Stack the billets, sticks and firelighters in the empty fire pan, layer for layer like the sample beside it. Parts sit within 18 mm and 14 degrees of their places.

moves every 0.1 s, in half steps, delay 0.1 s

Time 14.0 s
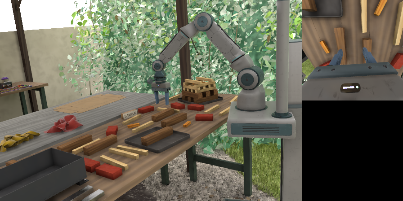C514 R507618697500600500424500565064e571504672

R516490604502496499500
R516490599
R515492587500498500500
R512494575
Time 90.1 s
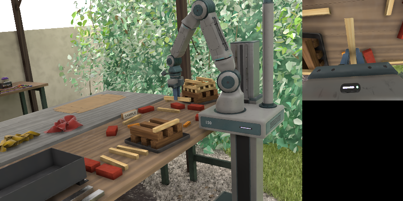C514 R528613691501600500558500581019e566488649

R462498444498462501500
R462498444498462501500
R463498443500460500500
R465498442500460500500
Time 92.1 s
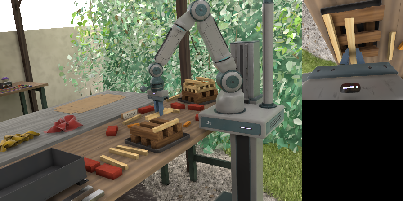C514 R500616626501600501431500573019e557490633

R500516488
R500506496
hold
hold
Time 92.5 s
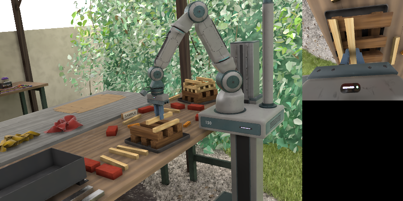C514 R500619621501600501430500572019e554492632

hold
hold
R501500502
hold
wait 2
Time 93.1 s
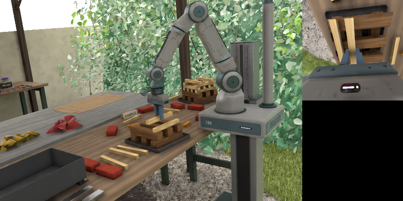C514 R500619622500600501430500572019e554491632

R496518498500498500500
R493536497
R493542497
R497532499500500500510
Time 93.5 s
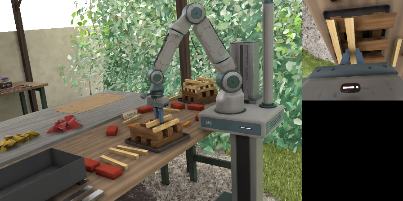C514 R499624621501600501430500571019e551493631

hold
R500504500
hold
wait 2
R501478502
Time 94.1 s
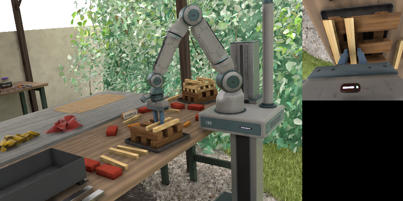C514 R499627621501600501430500571029e547495631

R498456508500500500515
R490444533
R481450560500498500500
R473466584500496500500
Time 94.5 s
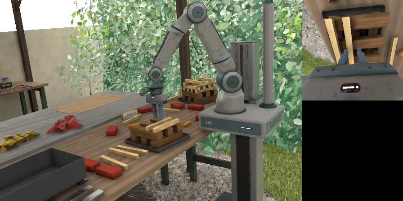C514 R498618625500600501429500571029e553492633

R468486599500494500500
R467502604500494500500
R465512605500494500500
R467520604500492500500
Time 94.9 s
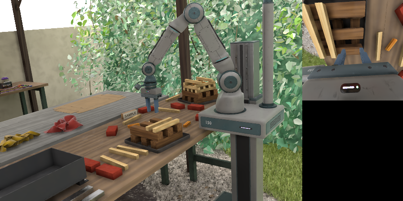C514 R491616646500600500427500568044e552492640

R467522604500492500500
R466522602501494502500
R468518599501494502500
R472514587503494501500
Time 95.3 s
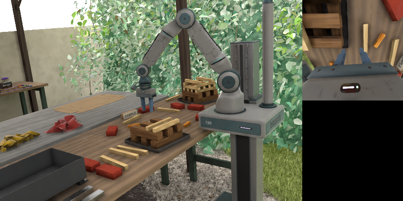C514 R484620668500600500423500564044e544498650

R476510574
R482506557
R486502542500500500500
R492500521
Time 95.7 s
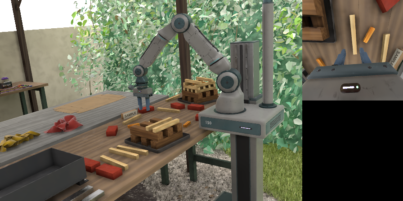C514 R479622682500600501422500562044e539503658

hold
hold
hold
hold
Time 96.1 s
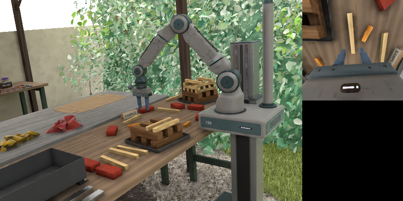C514 R478622684500600501422500562044e539504659

hold
R494520490
R488546481
R485570476
R484582479
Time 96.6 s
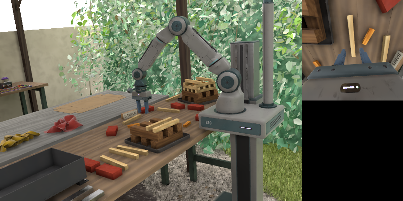C514 R477628681500600501422500562044e536506659

R490580485
R496570493
R499552498
R500534500
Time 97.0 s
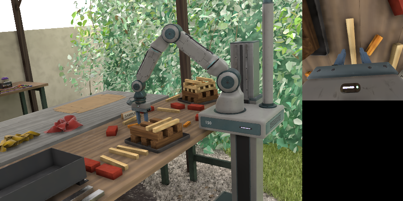C514 R475644679501600501422500562044e527515660

R500518500
hold
R500500500
R500498500500500500469
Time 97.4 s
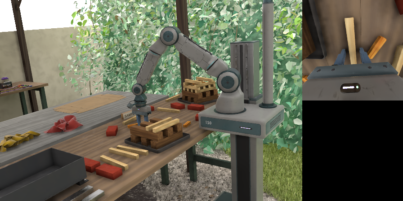C514 R475648679500600501422500562044e524517661

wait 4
R500500500500500500493
hold
hold
R500478500
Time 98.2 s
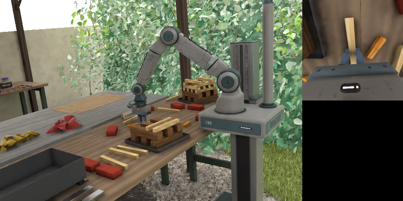C514 R475648679500600501422500562019e524517661

R501456497
R504432488
R508422476500502500500
R514426451500504500500
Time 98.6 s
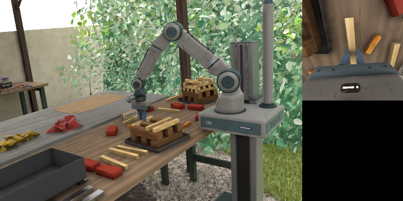C514 R475637677500600501422500562019e528512660

R523438428500506500500
R528446413500506500500
R529450408499508498500
R531454407499508498500
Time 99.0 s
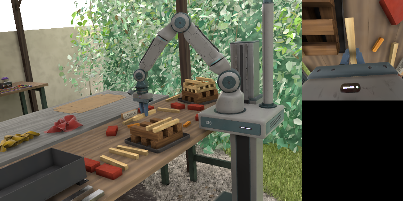C514 R480624662500600501424499565019e538502650

R530458405500508500500
R530466405500508500500
R529474408499506498500
R525488420497504499500
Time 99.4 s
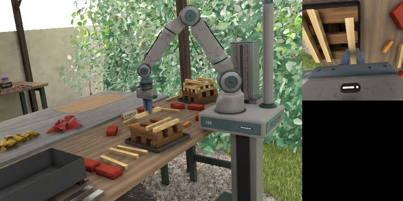C514 R487616642500600501429499570019e548495639

R521502432
R514516455500502500500
R507524477
R502518492
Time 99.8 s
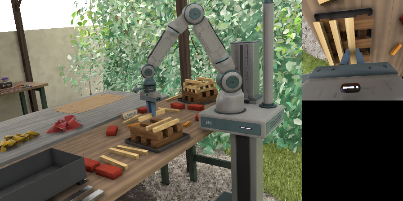C514 R491617630500600501430500571019e551493634

hold
hold
hold
R499520498
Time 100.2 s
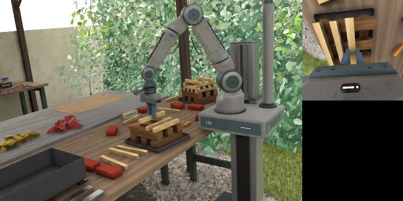C514 R491619629500600501430500571019e549494633

R499538498
R497540499500498500500
R497528499500498500510
R500516500
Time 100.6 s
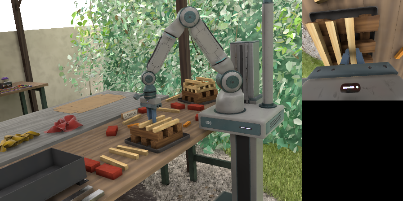C514 R490625629500600501429500571024e545496633

hold
hold
hold
R500478500
R497456507500500500515
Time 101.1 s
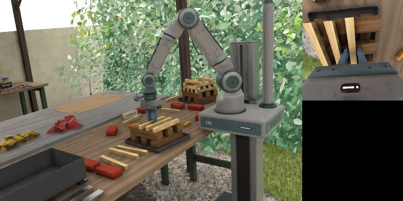C514 R490627629500600501429500571029e543497633

R492444531
R482450561
R472466587500496500500
R469482600500494500500
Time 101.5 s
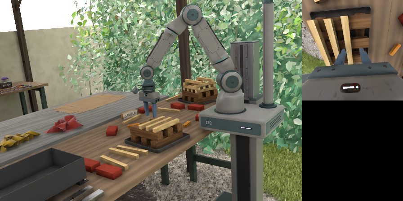C514 R488617635500600501429500571044e549494636

R468496606500494500500
R466502607500494500500
R468506606500492500500
R467508604500492500500
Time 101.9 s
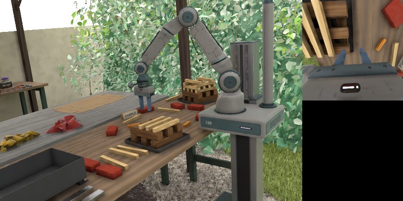C514 R481615657500600500426500567044e545496645

R467510604500492500500
R467512604501492502500e471532559
R468514606503494501500
R468512606503494501500
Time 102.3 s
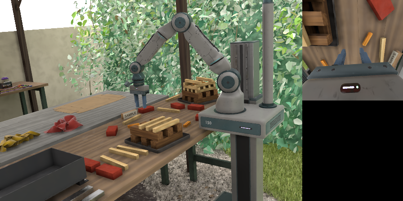C514 R474617679500600500422500563044e539503656

R466512602500492500500
R466512602500492500500
R468512603500492500500
R471512599501494502500
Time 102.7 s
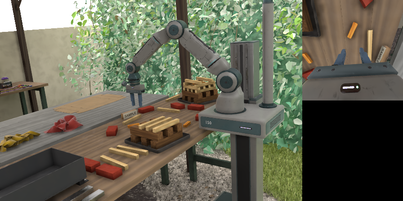C514 R467620701501600500419500559044e533512668

R473508588501496502500
R476506574
R481504555500498500500
R487502539
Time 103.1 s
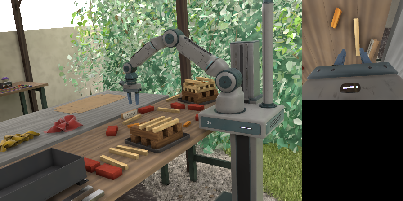C514 R461622720500600500417500556044e528523678

R494500520
hold
R500500500
hold
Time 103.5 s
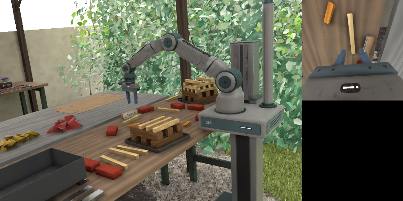C514 R460622725500600500417500555044e527527681

R499504498
R495522492
R489544483
R484568479
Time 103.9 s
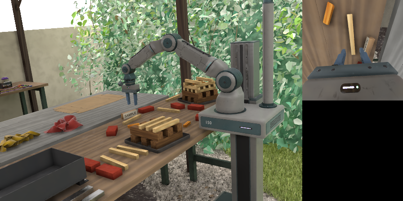C514 R459625724500600500417500555044e526527681

R485582481
R491582487
R497570495
R499550498
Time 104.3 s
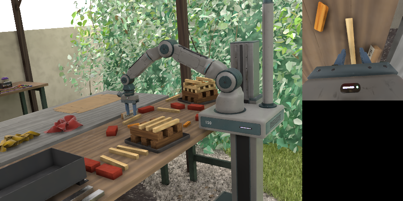C514 R457641721501600500417500555044e521535682

R500534500
R500518500
hold
hold
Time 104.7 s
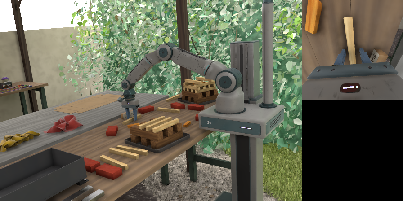C514 R456648721500600500417500555044e519540683

R500498500500500500469
hold
R500500500
hold
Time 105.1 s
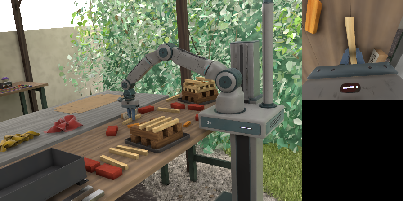C514 R456647721500600500417500555019e519540683

hold
R502500499500500500493
hold
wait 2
R499480498
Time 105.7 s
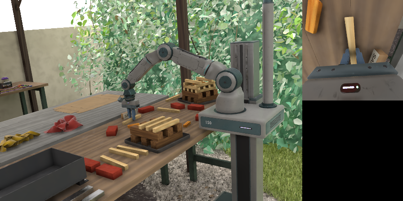C514 R457648721500600500417500555019e519540683

R501456497
R505432485
R509420470
R516422447500504500500
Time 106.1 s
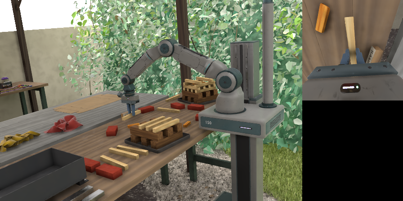C514 R457638719500600500417500555019e521534681

R521430429500506500500
R526442415500508500500
R527452409500508500500
R529464403499508498500
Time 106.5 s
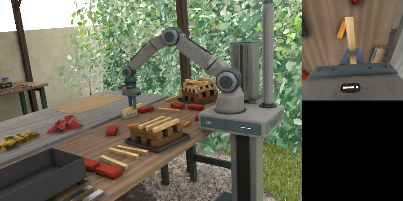C514 R462624704500600501419499559019e527519671

R529470401499508498500
R531476400499508498500
R531478400500508500500
R531482400500508500500
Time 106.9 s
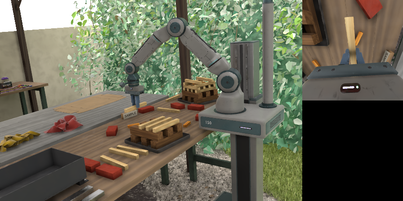C514 R468618683500600501423500564019e534507659

R530486398500506500500
R530488398499506498500
R530490398499508498500
R531496400500508500500
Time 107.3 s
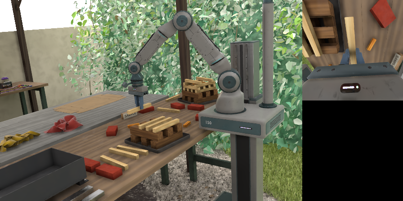C514 R475615661500600501426500568019e540500648

R530500402500506500500
R526506417
R521512432499502498500
R514520455
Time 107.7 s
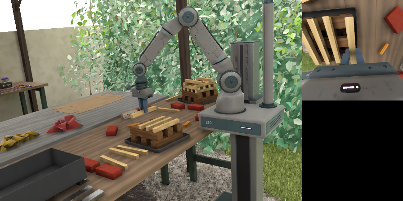C514 R480615643500600501429499570019e545496639

R507522474498502501500
R502516492
hold
R500500500
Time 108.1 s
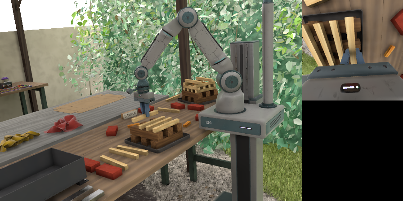C514 R482619638500600500430500571019e544497637

hold
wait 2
R498518501
R498536501
R499540503
